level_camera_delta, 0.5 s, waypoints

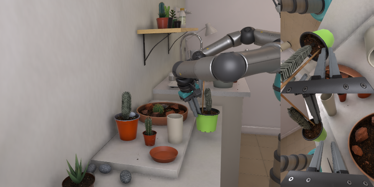R 262 313 1177, -17 73 -66, -70 38 61, 22. L 232 355 1037, 35 89 30, -84 44 -32, 7. Camera 452, -1 24 97, 100 4 0

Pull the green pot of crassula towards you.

R500500500500500500500 L503547520501505500498
